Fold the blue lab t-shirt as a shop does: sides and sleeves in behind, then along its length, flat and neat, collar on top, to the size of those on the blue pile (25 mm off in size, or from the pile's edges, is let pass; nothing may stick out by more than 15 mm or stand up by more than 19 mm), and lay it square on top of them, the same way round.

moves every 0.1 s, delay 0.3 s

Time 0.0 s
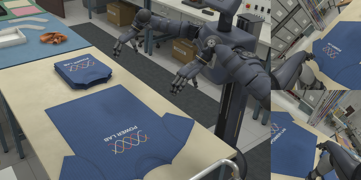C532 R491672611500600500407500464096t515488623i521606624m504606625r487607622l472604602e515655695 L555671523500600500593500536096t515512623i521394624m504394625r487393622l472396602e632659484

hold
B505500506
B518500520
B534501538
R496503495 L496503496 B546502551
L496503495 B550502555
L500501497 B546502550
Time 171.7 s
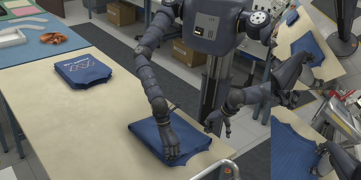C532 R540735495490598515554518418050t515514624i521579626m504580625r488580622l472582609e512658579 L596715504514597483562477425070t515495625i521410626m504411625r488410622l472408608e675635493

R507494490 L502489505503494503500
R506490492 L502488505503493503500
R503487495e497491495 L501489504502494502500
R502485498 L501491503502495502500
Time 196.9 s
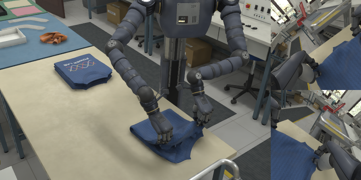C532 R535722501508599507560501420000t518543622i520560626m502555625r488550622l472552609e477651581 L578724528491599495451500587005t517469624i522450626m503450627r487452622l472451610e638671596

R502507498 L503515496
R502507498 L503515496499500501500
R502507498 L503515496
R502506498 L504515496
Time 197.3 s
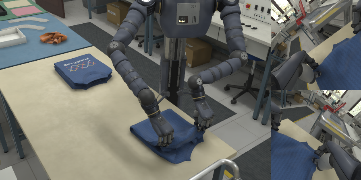C532 R536725500508599507560501420000t518543622i520560626m502555625r488550622l472552609e479653580 L579730526491599495451500587005t517469624i522450626m503450627r487452622l472451610e637672597

R502505498 L503512497
R501503498 L502508498
L501504499
R500501500 L501502500
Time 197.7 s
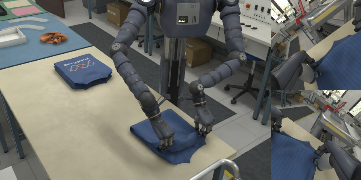C532 R537728499508599507560501420000t518543622i520560626m502555625r488550622l472552609e482654580 L580737524490599495451500587005t517469624i522450626m503450627r487452622l472451610e635673598

hold
hold
hold
hold
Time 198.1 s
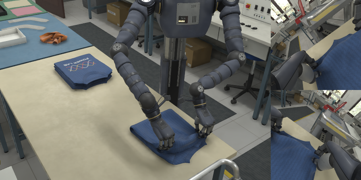C532 R537729498508599507560501420000t518543622i520560626m502555625r488550622l472552609e483655580 L580738524490599495451500587005t517469624i522450626m503450627r487452622l472451610e635674599

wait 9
R500502501500499499500
R500505502500498499500
R500509503500498500500
R499512503500497500500
R499513503500496500500
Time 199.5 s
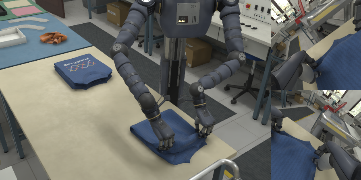C532 R537729499509599507561500421000t518543622i520560626m502555625r488550622l472552609e483655580 L580738524490599495451500587005t517469624i522450626m503450627r487452622l472451610e635674599

R500512503499496500500e504503501
R500510503
R499507502500498500500
hold
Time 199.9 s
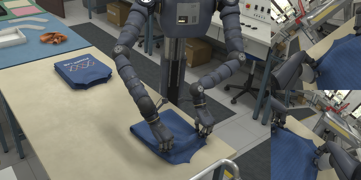C532 R537734500508599507565500424000t518543622i520560626m502555625r488550622l472552609e485657581 L580738524490599495451500587005t517469624i522450626m503450627r487452622l472451610e635674599

R500502500
hold
hold
hold
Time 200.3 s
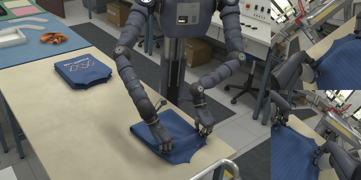C532 R537737501508599507567500426000t518543622i520560626m502555625r488550622l472552609e486658581 L580738524490599495451500587005t517469624i522450626m503450627r487452622l472451610e635674599

Rt502532482
R501500499t501525487i500479491m502494497r499504501l499504501
R501500498500500501500t498498500i501501499m501512501r499520502l497515503
R502500497500499501500t497469503i501521500m501528501r499536501l500531501
R502501497t496459503i500528499m501531500r500535499l501530499
R502500497501499501500t497457501i500528499m501524500r501522498l501521497
R501499497t498469496i500515498m500512499r501510498l502513497
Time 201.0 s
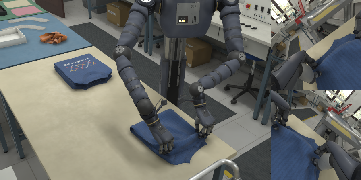C532 R537737500508599507567500425000t519544622i521561626m503557625r487555623l471557611e487658580 L580738524490599495451500587005t517469624i522450626m503450627r487452622l472451610e635674599

R502499497500500501500t499480495i500505499r501503499
R502500497500500501500t500494498l502503499
R502500497500499501500t500508502i500496501m500498500r500494500l501495501
R501500497500499501500t501520504i500492501m500496500
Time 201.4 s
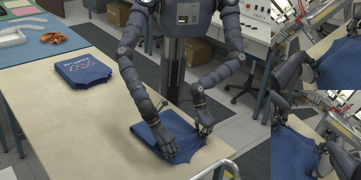C532 R538737499506599508568501427075t515499624i521590625m504589626r487590622l471588609e489658579 L580738524490599495451500587005t517469624i522450626m503450627r487452622l472451610e635674599

R502500497500499501500t501526502i500489500m500494499
R502500497t501521501i500491500m500494500r500497500l500498500
R502500497501499501500t500510500m500494500r500495500l499496500
R502499497t500504499i500494499m500492500r500490500l499491500
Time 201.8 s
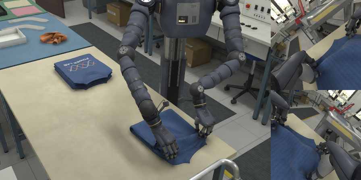C532 R538737498505600508568502427073t515500624i521587626m504589625r487586622l473587609e492658578 L580738524490599495451500587005t517469624i522450626m503450627r487452622l472451610e635674599

R502499497i500494499m500492500r500488500l500489500
R502500497500500501500m500493500r500490500l500491500
R501500497500499501500t500499500i500497500r500493500l500494500
R501500497500499501500m500497500r500496500l500496500
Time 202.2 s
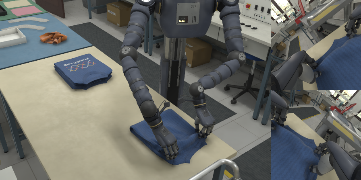C532 R539737497504600509569504428046t516519625i521578625m504581625r487580622l472581610e495657577 L580738524490599495451500587005t517469624i522450626m503450627r487452622l472451610e635674599

R502500498500499501500r500497500l500497500
R502500498m500498500r500498500l500497500
R502500497500499501500i500499500r500498500
R502500497
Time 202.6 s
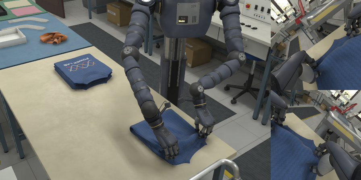C532 R539736495503600509570505429039t516519624i521572625m504574625r487569622l472572610e497657576 L580738524490599495451500587005t517469624i522450626m503450627r487452622l472451610e635674599

R502499497501499501500m500499500
R501499497r500499500l500499500
R501500498500500501500
hold
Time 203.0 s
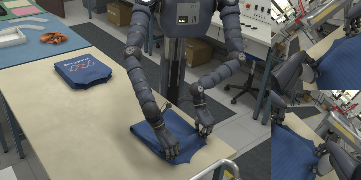C532 R540737495501600509571506430039t516518624i521571625m504572625r487567622l472569610e500656575 L580738524490599495451500587005t517469624i522450626m503450627r487452622l472451610e635674599

hold
R500500500
hold
hold
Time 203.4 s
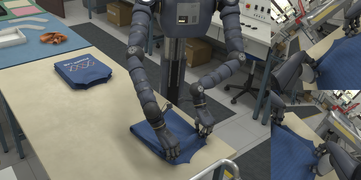C532 R541736494500600510571507430038t516518624i521571625m504571625r487566622l472568610e502656574 L580738524490599495451500587005t517469624i522450626m503450627r487452622l472451610e635674599

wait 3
Rt499500500
R500499501t499497500i500504501m500504501r500505501l500505501
Rt499490500i500512501m500513501r500516501l500516501
Rt500485500i500518500m500519500r500524500l500523498
R500500501t500487500i500516500m500516500l501517498
R500499501r500512499
R500499501500501500500m500503500l500504499
